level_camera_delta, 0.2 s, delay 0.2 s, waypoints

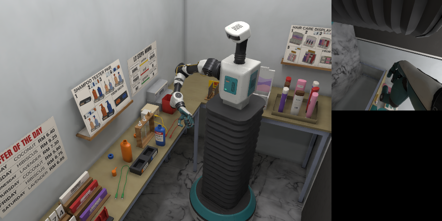R 80 1082 1368, -31 52 -80, 94 4 -35, 14, tips 17 27 106, 18 67 108, 6 44 74, -10 40 66, -21 39 59. Base. Camera 1264, -2 57 82, 100 4 0

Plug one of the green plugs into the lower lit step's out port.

R431432460462552463501t500499500i500500500m500500500r500500500l499500499 B500500500
